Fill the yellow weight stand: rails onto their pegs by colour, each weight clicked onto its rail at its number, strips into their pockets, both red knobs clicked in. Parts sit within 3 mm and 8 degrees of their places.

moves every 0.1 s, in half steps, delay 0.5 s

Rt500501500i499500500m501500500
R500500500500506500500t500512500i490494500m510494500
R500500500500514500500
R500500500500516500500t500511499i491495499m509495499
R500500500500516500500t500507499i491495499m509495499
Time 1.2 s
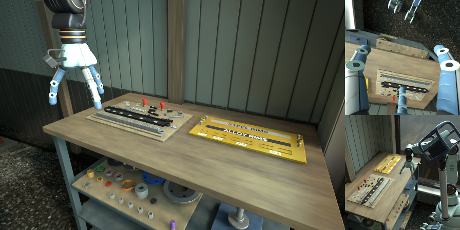C523 R438540386500600501429500570142t500418647i571541647m429541647e408463305

R500500500500512500500t500506500i490495500m510495500
R500500500500506500500t500505500i490494500m510494500
Rt500506500i489494500m511494500
Rt500507500i490494500m510494500
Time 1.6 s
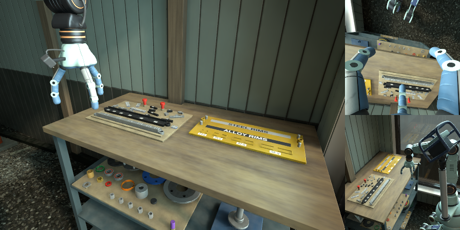C523 R438540386500600501434500575126t500429647i561535647m439535647e408463305

Rt500508500i490494500m510494500
Rt500508500i490494500m510494500
Rt500508500i490494500m510494500
Rt500509500i491495500m509495500
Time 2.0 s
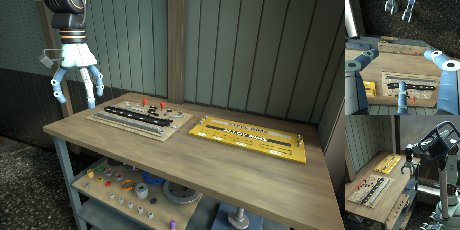C523 R438540386500600501439500579107t500436647i552530647m448530647e408463305

Rt500510500i496497500m504497500
Rt500512500i497498500m503498500 B500500502
Rt500502500i496498499m504498499 B501499507
Rt500515497i479488493m521488493 B502498513
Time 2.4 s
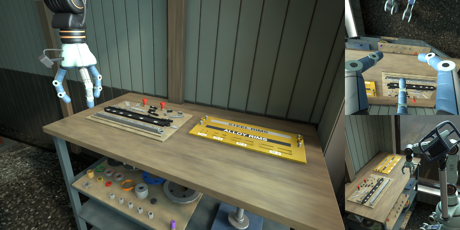C523 R438540386500600501439500579083t500445647i540523647m460523647e408463305

Rt500503500i498499500m502499500 B503498519
Rt500518496i483490494m517490494 B503498525
Rt500498501i510506503m490506503 B504497530
Rt500497501i509505502m491505502 B505496536
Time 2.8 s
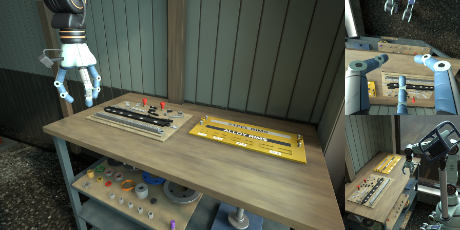C523 R437540386500600501439500579062t500458647i533519647m467519647e408463305

B506496542
B506495546
B507495550
B508494555
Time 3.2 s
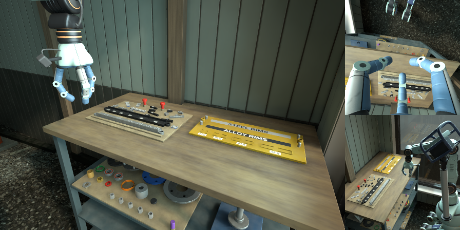C523 R433540388500600501434500575035t500470645i520511643m480511643e410463305

B509494560
B509494563
B509493568
B510493571
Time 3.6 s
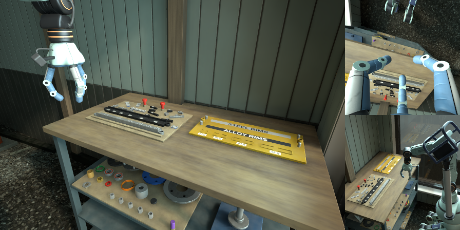C523 R425540392500600501424500566056t500464646i531518646m469518646e413463307

B511493574
B511492577
B511492578
B511492580
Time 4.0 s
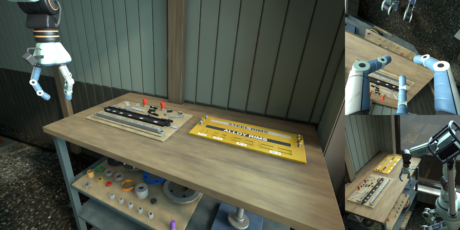C523 R414540395500600501414500550056t500463646i531518646m469518646e417463309

B511492581
B512492583
B512492583
B512492583
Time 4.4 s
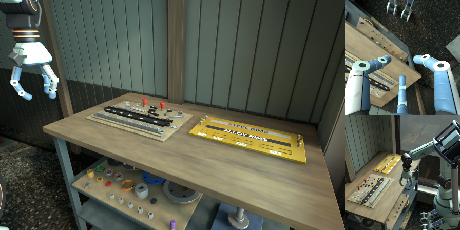C523 R398540396500600501404500529056t500463646i531518646m469518646e421463313

B512492583
B512492584
B512492582
B511492580
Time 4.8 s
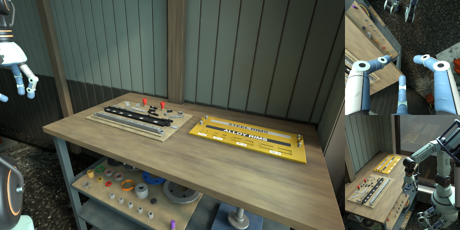C523 R382540393500600501400500504056t500463646i531518646m469518646e425463318

B511492578
B511493576
B511493575
B510493571
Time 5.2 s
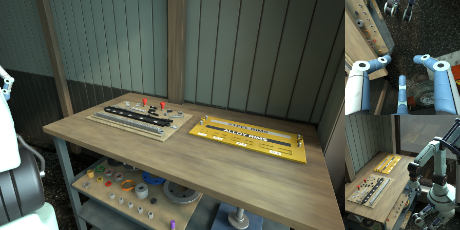C523 R368540387500600501402500481056t500463646i531518646m469518646e427463325

B509493568
B509493564
B508494560
B508495556
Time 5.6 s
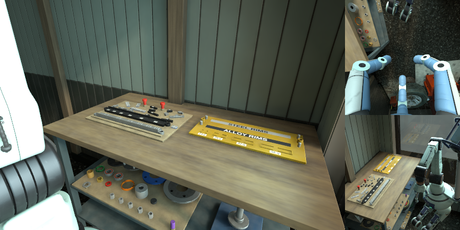C523 R354540376500600501411500455056t500463646i531518646m469518646e428463331

B507495552
B506495546
B506495541
B505496536
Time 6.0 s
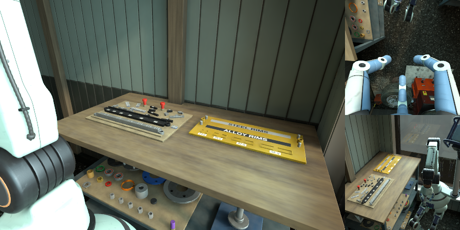C523 R347540366500600500420500440056t500463646i531518646m469518646e427463336

B504497530
B504498525
B503498519
B502498514
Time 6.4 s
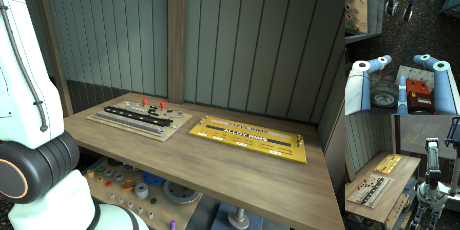C523 R342540357499600500431500428056t500463646i531518646m469518646e426463340

B501499508
hold
hold
hold
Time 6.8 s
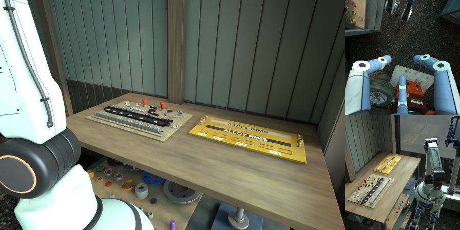C523 R339540350499600500439500421056t500463646i531518646m469518646e425463343

hold
R504504519500508500500
R510508540500518500500
R515514564500528500500
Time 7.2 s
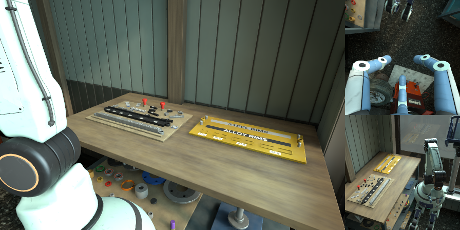C523 R339540349499600500440500420056t500463646i531518646m469518646e424463343

R519516583502536499500
R523518598502542499500
R525522608503548500500
R528524611503550500500
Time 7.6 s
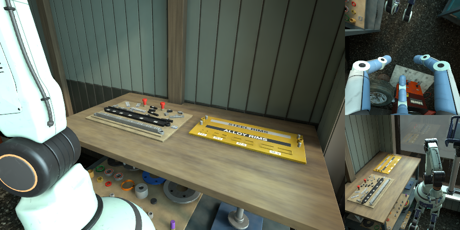C523 R339540352499600500437500422056t500463646i531518646m469518646e424463343

R529524613504550499500
R531522609504550499500
R532524608504550499500
R538526609503552498500
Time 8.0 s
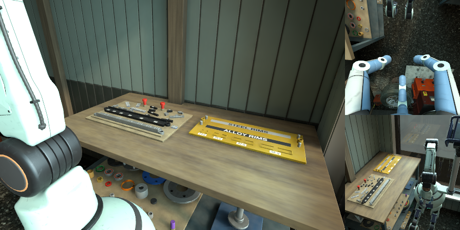C523 R343544368500600500420500440056t500463646i531518646m469518646e423463342

R541524606503552500500
R546524603503554500500
R551524599504554499500
R555526598504556499500
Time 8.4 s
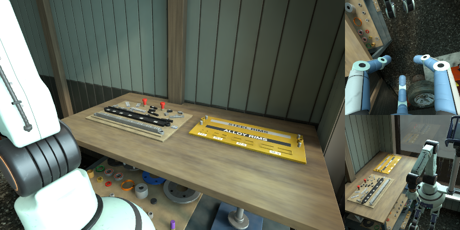C523 R350549396500600501402500478056t500463646i531518646m469518646e417464344

R560528598504556499500
R565528591506556501500
R571526586506556501500
R577526580504556499500
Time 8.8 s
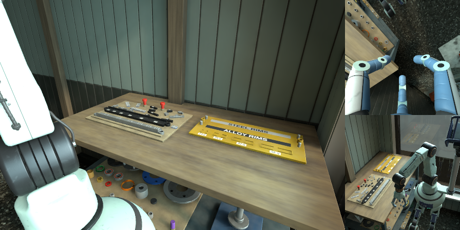C523 R359555419501600502402500518056t500463646i531518646m469518646e411466351

R582526574503556500500
R588526565504556502500
R597528560506556501500
R598526549504554499500
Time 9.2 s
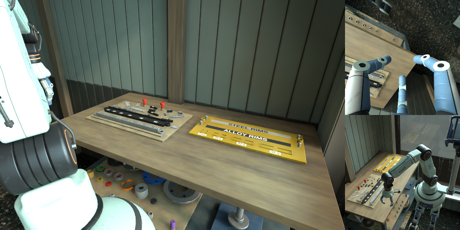C523 R373561440501600503418499558056t500463646i531518646m469518646e408470362

R601524542503552500500
R605524537504550502500
R608524532506550501500
R607522530504550499500
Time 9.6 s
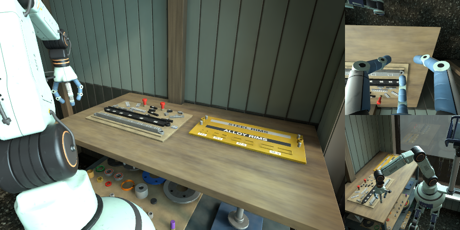C523 R392567456502600505450497587056t500463646i531518646m469518646e409473373

R605524532503550500500
R607526533504550502500
R605526532504548502500
R593534525503542500500
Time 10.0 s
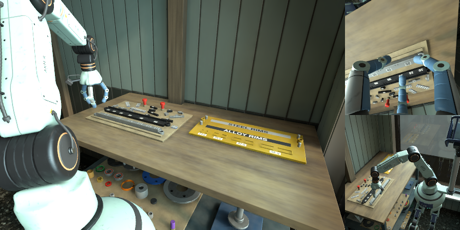C523 R415572466502600506488494599056t500463646i531518646m469518646e415476381

R575542521503534500500
R545542514503522500500
R520536507502510499500
R506520501
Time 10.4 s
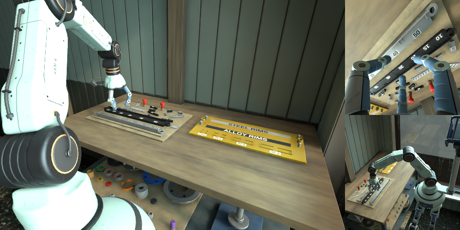C523 R439578473503600507527492596056t500463646i531518646m469518646e423480389

R502506499
R500500500500500500500
R500500500
hold
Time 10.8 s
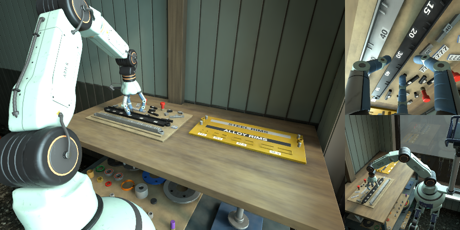C523 R453586477503600507547492588056t500463646i531518646m469518646e430485397

hold
R497508500500502500500
R496516498
R497516500502502499500
R500512500
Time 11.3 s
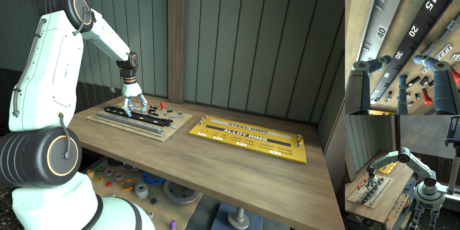C523 R453588477504600508548491587056t500463646i531518646m469518646e431486398

R500508500
hold
R500500500
hold
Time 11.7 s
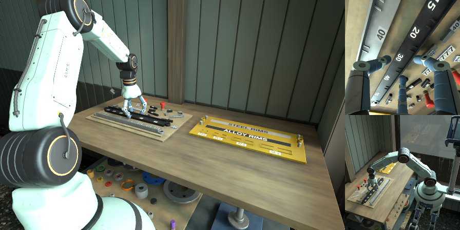C523 R453590477504600508549491587056t500463646i531518646m469518646e431487398

hold
R500502500
R500504500
hold
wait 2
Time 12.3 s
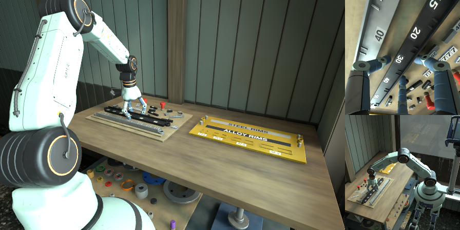C523 R453592477505600508549491587056t500464646i531518646m469518646e430487399

Rt500504500i496498500m504498500
R500502500
Ri496498500m504498500
R501502502t500504500i496498500m504497500
Rt500504500i496497500m504497500
Rt500505500i496497500m504497500
Rt500505500i496497500m504497500
Rt500501500i501500500m504497500
Rm505497500
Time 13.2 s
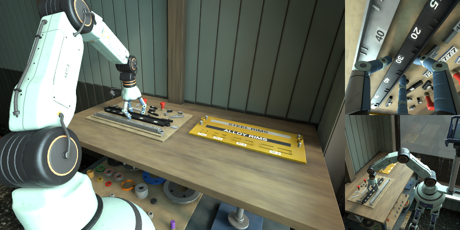C523 R453592477504600508549491587051t500466646i528517646m472517646e431487399

Rm505496500
Rm505496500
Rt500501500m506496499
Rm506495499
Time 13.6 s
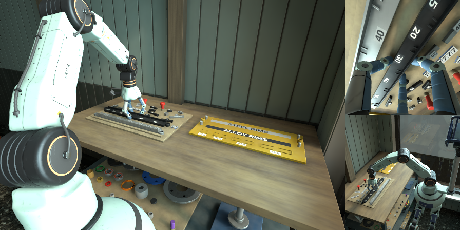C523 R453591477504600508549491587044t500468647i524515647m475515647e431487399

Rm506495499
Rm506494499
Rm506494499
Rm507494499
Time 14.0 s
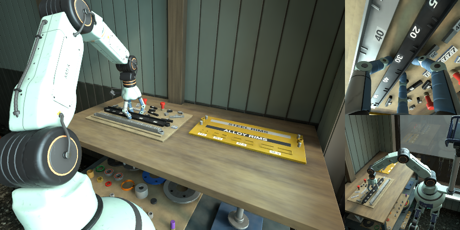C523 R453592477504600508549491587043t500467647i526515647m479514648e431487399

Rm507493498
Rm508493498
Rm508492498
hold
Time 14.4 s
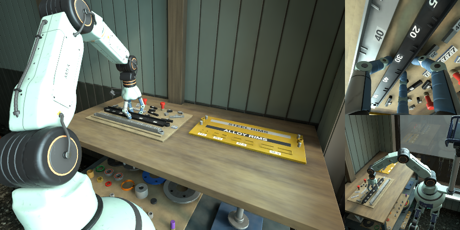C523 R453591477504600508549491587041t500467647i526515647m482513648e431487399

Rm508491498
Rm509491497
Rt500504499i497498499m507492495
Rt500509497i490494496m513488490
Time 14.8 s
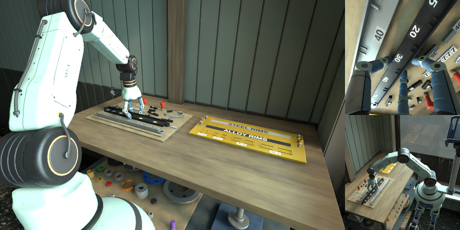C523 R453591477504600508549491587039t500466647i526515647m486512649e431487399

Rt500515495i484491493m519484486
R499498498t500517494i484491493m519483485
R500480500i490493496m516483488
R500458500i497494498m510483490
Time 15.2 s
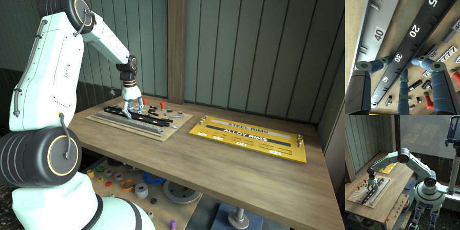C523 R453591477504600508549491587037t500466647i526515647m490511650e431487399

R500444500i500495499m507483492
R500446500i499496499m503483493
R500466500i499496499m502482494
hold
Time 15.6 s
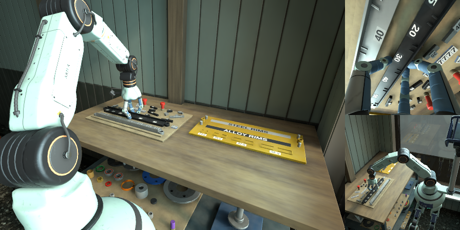C523 R453591477504600508549491587024t500466647i513510642m499510645e431487399

Ri499495499m501481494
hold
hold
R498510501t500519494i501495500m500480494
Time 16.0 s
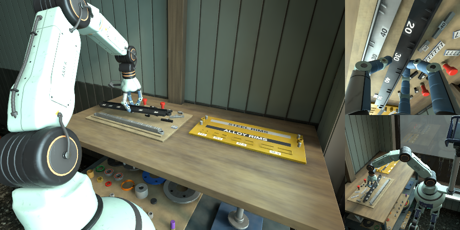C523 R453581477505600508549490587024t500466647i514509642m501510644e430484395

R498524501500500503500
R500530500
R500530497
R499528498500498500500
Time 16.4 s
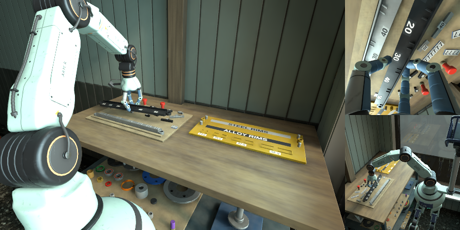C523 R453581477505600508549491587024t500465647i514508642m501509644e430484395

R500524500t500520493i502495499m500481494
R500514500
hold
hold
